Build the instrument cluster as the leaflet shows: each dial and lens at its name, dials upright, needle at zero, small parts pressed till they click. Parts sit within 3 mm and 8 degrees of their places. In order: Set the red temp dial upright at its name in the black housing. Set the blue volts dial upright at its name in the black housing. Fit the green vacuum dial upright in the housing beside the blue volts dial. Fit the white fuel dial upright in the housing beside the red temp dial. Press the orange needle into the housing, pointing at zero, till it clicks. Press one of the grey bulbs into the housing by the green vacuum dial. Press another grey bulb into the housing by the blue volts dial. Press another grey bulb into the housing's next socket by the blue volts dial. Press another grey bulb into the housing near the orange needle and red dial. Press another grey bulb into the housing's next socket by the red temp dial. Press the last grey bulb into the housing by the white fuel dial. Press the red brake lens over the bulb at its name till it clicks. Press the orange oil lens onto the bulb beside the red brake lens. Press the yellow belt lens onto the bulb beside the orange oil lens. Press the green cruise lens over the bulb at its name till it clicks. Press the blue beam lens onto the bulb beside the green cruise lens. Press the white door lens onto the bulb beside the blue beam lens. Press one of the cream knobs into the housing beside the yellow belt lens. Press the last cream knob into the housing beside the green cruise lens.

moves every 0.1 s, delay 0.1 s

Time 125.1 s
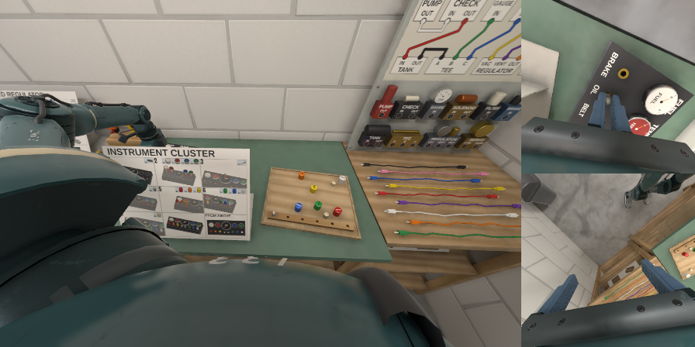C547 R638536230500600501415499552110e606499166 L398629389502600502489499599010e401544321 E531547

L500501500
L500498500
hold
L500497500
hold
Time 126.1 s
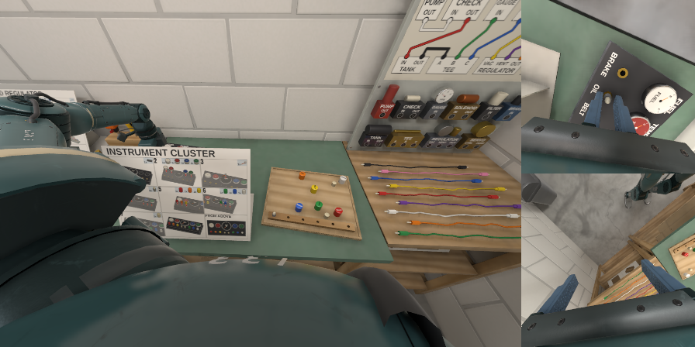C547 R638536230500600500415500552110e607499165 L399628388502600501490499600020e400543319 E531547

L500495500
L500482499
L507477504500504500500e497491499
L520482512500512500500e508493508
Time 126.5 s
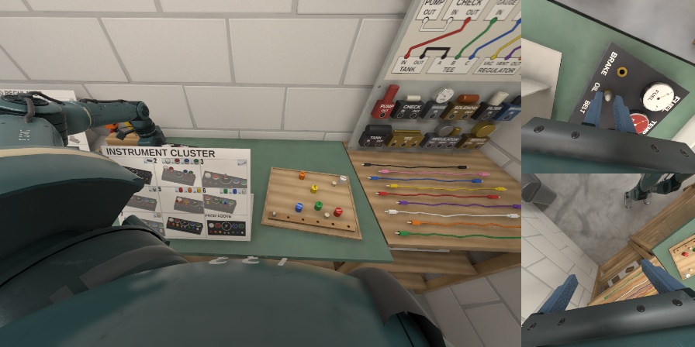C547 R638536230500600500415500552110e607499165 L399625388502600501490499600020e399542318 E531547

L534490519500520500505
L543495523500525501500
L548496523500528501500
L551496521500529500500
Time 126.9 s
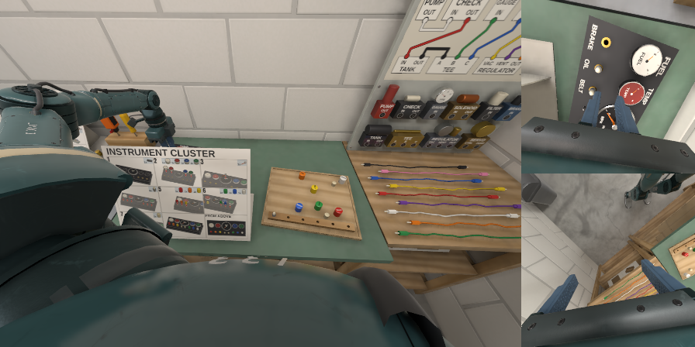C547 R638536230500600500415500552110e607499165 L411619395501600501516499599025e405540324 E531547

L552498518500528500500
L554499515500528500500e532499518
L555499511500528500500
L555498508500529500500
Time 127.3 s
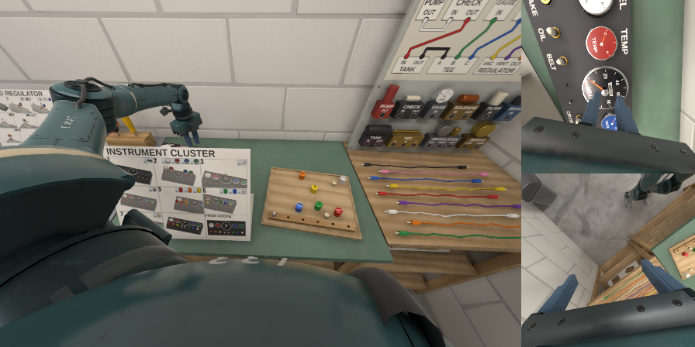C547 R638536230500600500415500552110e607499165 L433618403501600500555499583025e418541332 E531547

L554499503500528500500
L555499499500528500500
L554500493500528500500
L554500488500528500500e518497505
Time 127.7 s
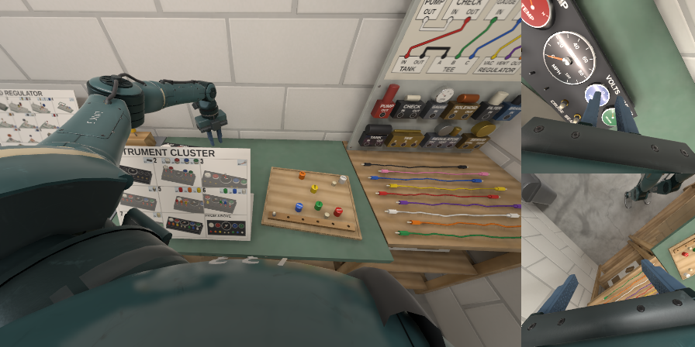C547 R638535230500600500415500552110e607499165 L457617405501600500585499553025e430541338 E531547

L552501482500529500500e514495503
L549501477500528500500e512494503
L547502470500528500500
L543503465500528500500
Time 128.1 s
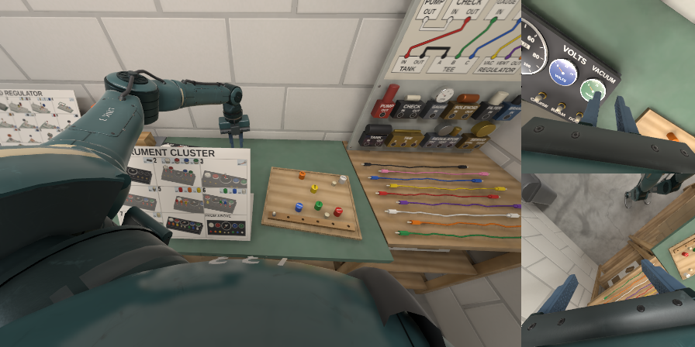C547 R638536230500600500415500552110e607499165 L479617398500600500599500514025e437540339 E531547

L540503461500528499500
L535503459500528499500e502495501
L532503455499529500500
L528504452499529501500
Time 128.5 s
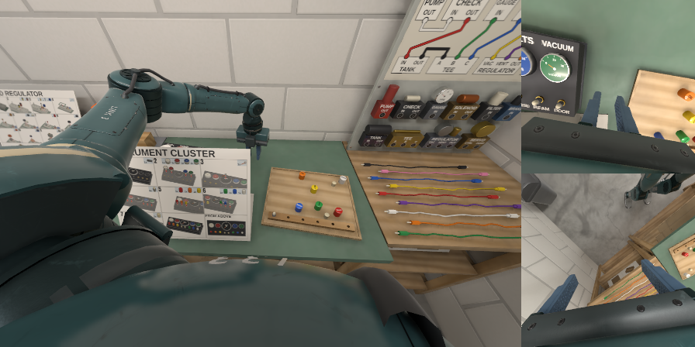C547 R638536230500600500415500552110e607499165 L496619382500600501596500472025e438539340 E531547

L524505450500528500500
L520506449500528500500
L517507448499528500500e506497502
L515508446499528500500
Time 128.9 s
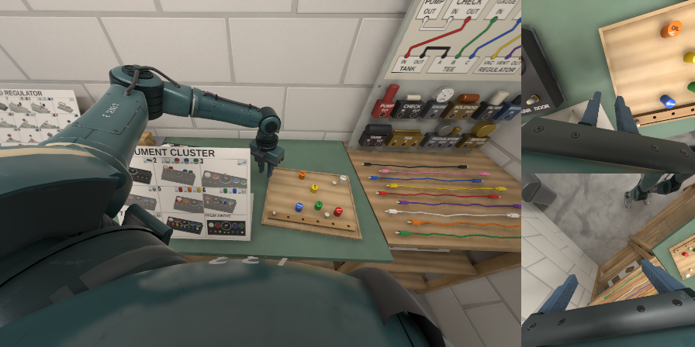C547 R638535230500600500415500552110e607499165 L506620361499600501576501435025e440538340 E531547

L512509449499527500500
L508512451499526500500
L505514460499522500500
L503516471500517500500
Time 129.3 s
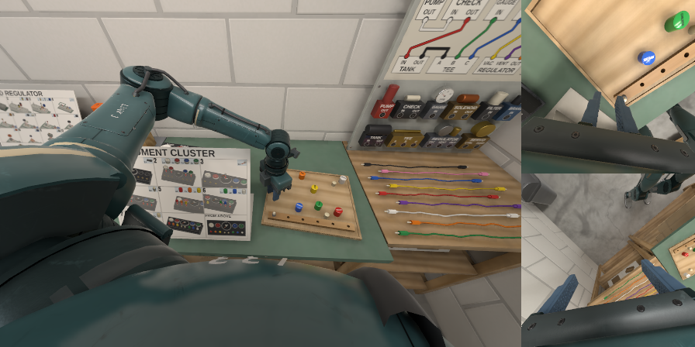C547 R638536230500600500415500552110e607499165 L512625339499600501544501410025e444539341 E531547

L502514483500512500500
L500507493
hold
hold
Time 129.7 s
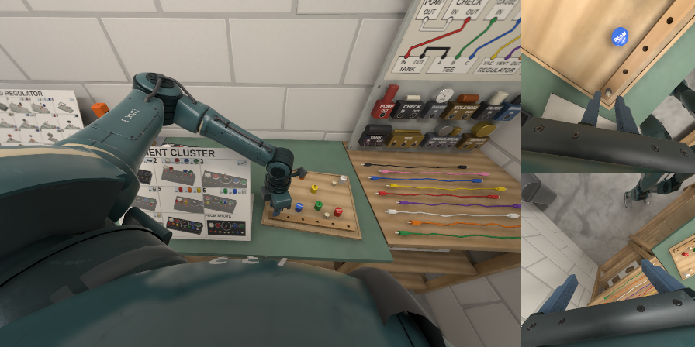C547 R638536230500600500415500552110e607499165 L512630330499600501527501404025e447541341 E531547

hold
L501508500
L501516500
L500517500
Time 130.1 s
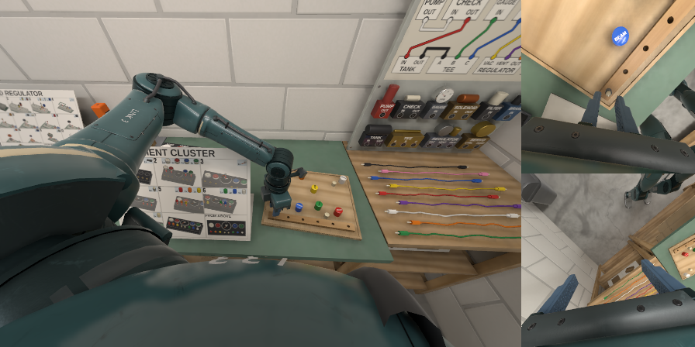C547 R638536230500600500415500552110e607499165 L512631331499600501527501404025e447542341 E531547

L500512500
L500506500
L500503500
hold
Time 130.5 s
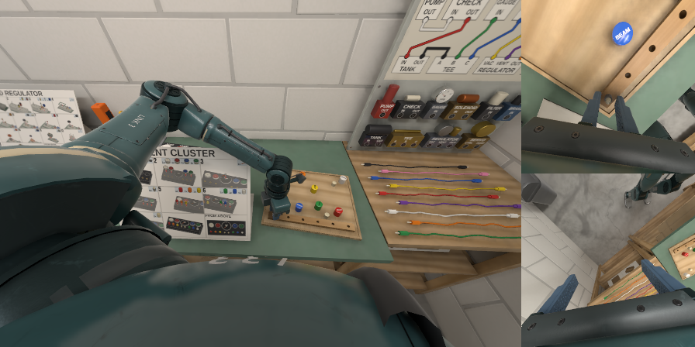C547 R638536230500600500415500552110e607499165 L513636331499600501527501404025e448545341 E531547

hold
L500500500500500500475
hold
hold
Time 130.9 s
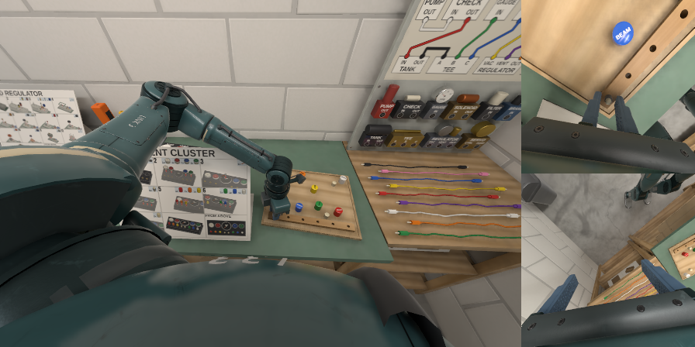C547 R638536230500600500415500552110e607499165 L513637331499600501527501404020e448545341 E531547

hold
hold
hold
L500498499
L500487500
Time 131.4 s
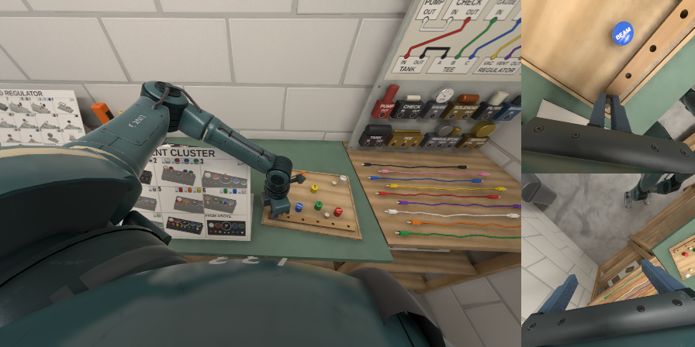C547 R638536230500600500415500552110e607499165 L513637331499600501527501404010e448545341 E531547

L500476502500499500500e495483501
L499470510500495500500
L497471520500489500500
L494474535499485500500
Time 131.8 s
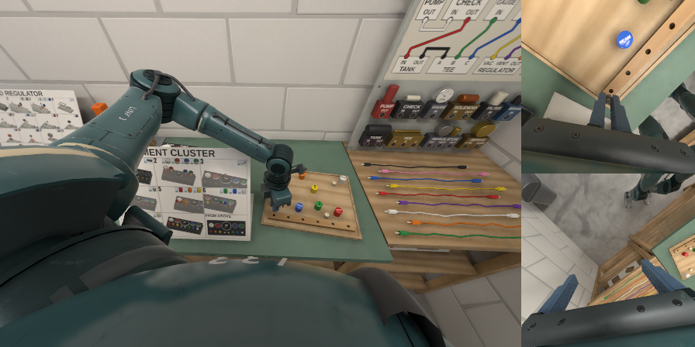C547 R638536230500600500415500552110e607499165 L512627333500600501532501405010e446540341 E531547

L490479546499482500500
L487483552500481500500
L484486552501481500500
L481488552501482500500
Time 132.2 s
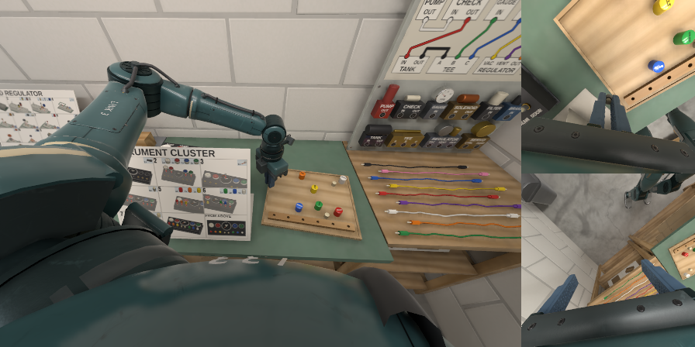C547 R638536230500600500415500552110e607499165 L508618352500600500556500417010e440536340 E531547

L478490551501482500500e492496498
L474492550500481500500e495497499
L472493549500481500500
L469495546501482500500
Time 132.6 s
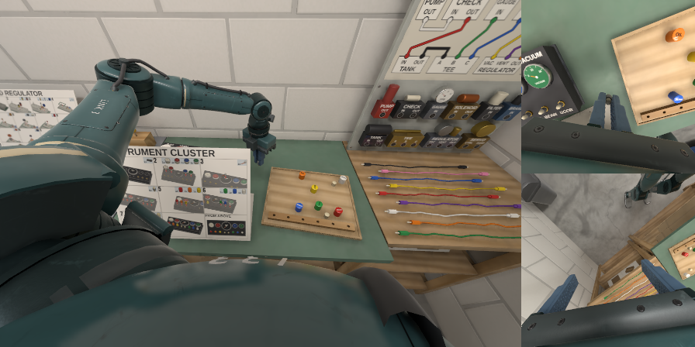C547 R638535230500600500415500552110e607499165 L498614374500600499576499435010e436535339 E531547

L465495544501482501500
L461496541500481501500
L459497537500481500500e496502498
L456498533501481500500e494501498
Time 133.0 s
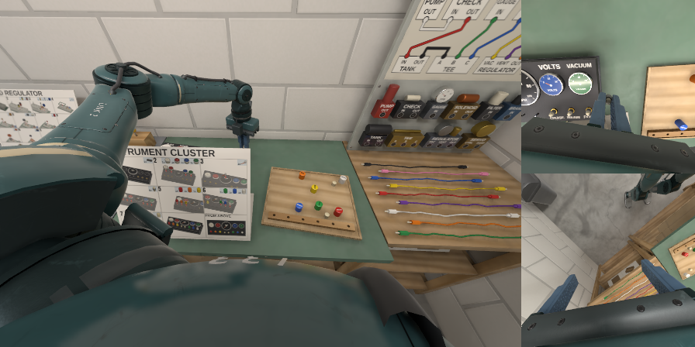C547 R638535230500600500415500552110e607499165 L482612392500600499591499459010e434537339 E531547

L453498529501482500500e493502498
L449499524500482500500e492504498
L447500520500481500500e490503496
L446501515501481501500
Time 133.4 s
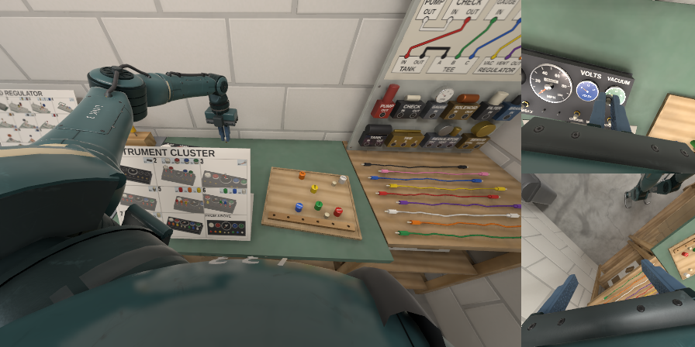C547 R638536230500600500415500552110e607499165 L462611404501600499599499485010e431538338 E531547

L446501509501482501500
L444502504500482500500
L444503500500481500500
L445504496500481500500
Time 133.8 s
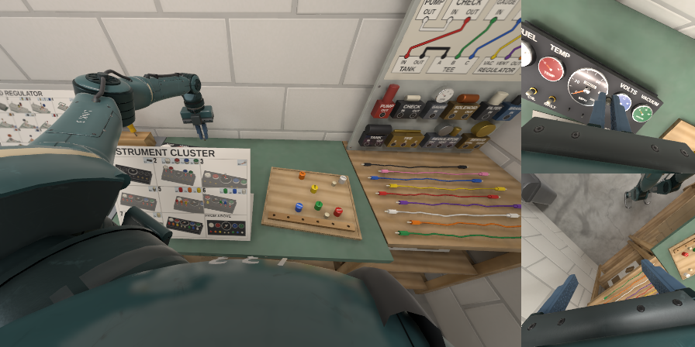C547 R638536230500600500415500552110e607499165 L438612407501600500599499513010e425540336 E531547

L445505492500482500500
L445505488500482500500
L447506485500481500500
L448508483500481500500e478499486
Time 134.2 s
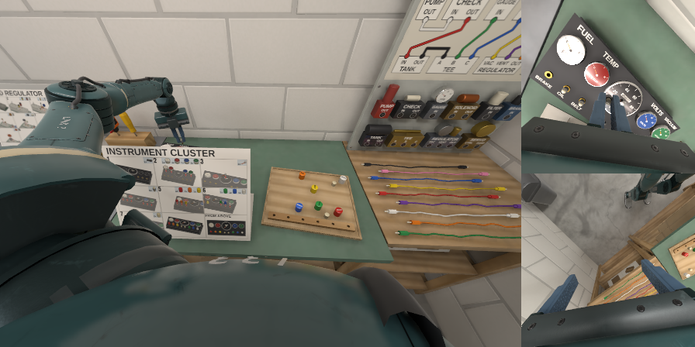C547 R638536230500600500415500552110e607499165 L415614403502600500592499540010e415541331 E531547

L450510481500482500500
L454511479500483501500
L458513479500484500500
L469515484500487500500
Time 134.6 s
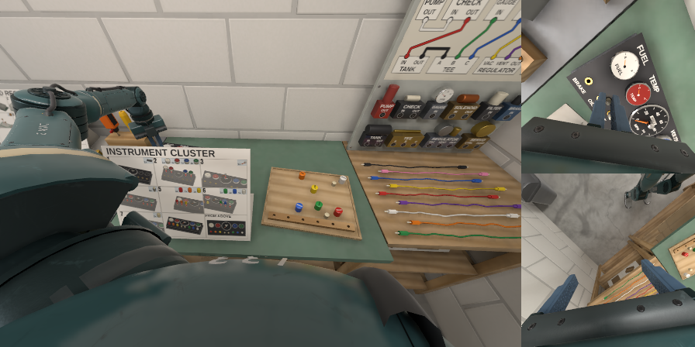C547 R638536230500600500415500552110e607499165 L394619395501600500578499562010e406542324 E531547

L480516488500490500500
L491511494500494500500
hold
hold
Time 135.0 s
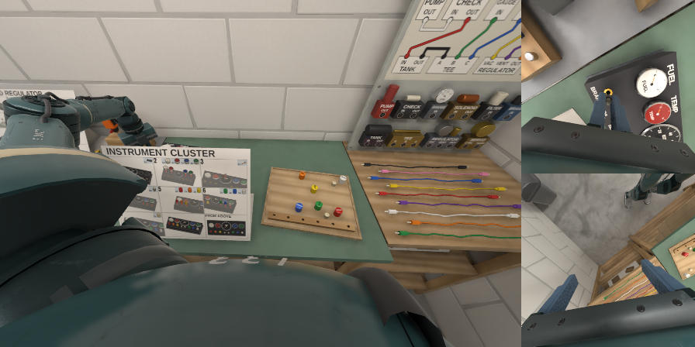C547 R638536230500600500415500552110e607499165 L387624390502600500569498572010e403544321 E531547

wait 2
L500500500
L500502500
L500504500
L500507500
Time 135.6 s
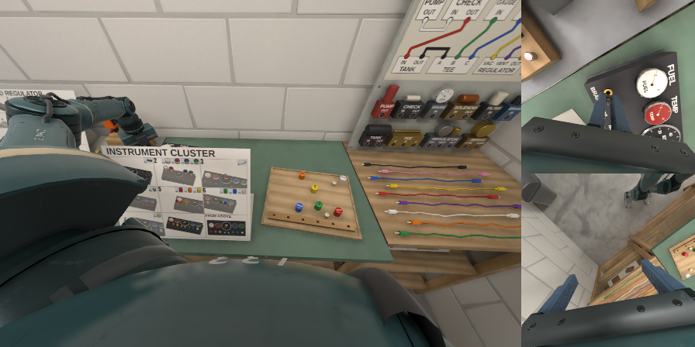C547 R638536230500600500415500552110e607499165 L387625390502600500570498572010e403544322 E531547

L499508500
L499507500
L500504500
hold
